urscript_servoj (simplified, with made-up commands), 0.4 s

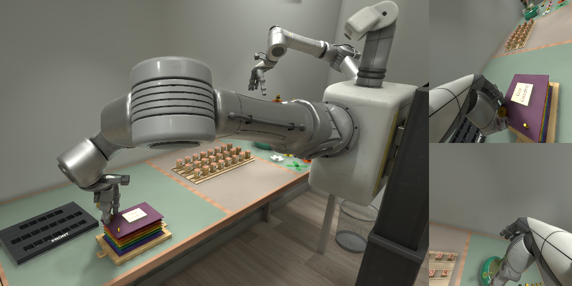R joints 86 77 -60 107 -109 94 -105, 602 -304 318, 0 0 -100, 87 -49 0, 104, tips 9 -10 133, 25 112 135, 7 113 135, -11 113 131. L joints 49 109 -72 114 128 -31 -46, 475 526 95, 0 1 -100, -74 67 0, 26, tips 15 -29 134, 25 -74 136, 7 -68 133, -11 -47 60. Torso joints 676. Base. Camera -161 834 569, 62 -70 -36, -73 -68 5
right: servoj([1.5002, 1.3465, -1.0454, 1.8610, -1.9035, 1.6486, -1.8350])
right: rq_move(0)
right: set_thumb([0.009, -0.010, 0.133])
right: set_index([0.025, 0.112, 0.135])
right: set_middle([0.007, 0.113, 0.135])
right: set_ring([-0.011, 0.113, 0.131])
left: servoj([0.8508, 1.8950, -1.2583, 1.9865, 2.2273, -0.5421, -0.8049])
left: rq_move(192)
left: set_thumb([0.015, -0.029, 0.134])
left: set_index([0.025, -0.074, 0.136])
left: set_middle([0.007, -0.068, 0.133])
left: set_ring([-0.011, -0.047, 0.060])
set_torso([0.676])
set_base([0.000, 0.000, 0.0000])

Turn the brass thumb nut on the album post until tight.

right: servoj([1.5003, 1.3469, -1.0452, 1.8618, -1.9035, 1.6489, -1.8345])
left: servoj([0.8476, 1.8928, -1.2586, 1.9702, 2.2639, -0.5469, -0.8422])
left: rq_move(190)
left: set_thumb([0.015, -0.027, 0.134])
left: set_index([0.025, -0.066, 0.135])
left: set_middle([0.007, -0.071, 0.135])
left: set_ring([-0.011, -0.043, 0.071])
set_base([0.000, 0.000, 0.0003])
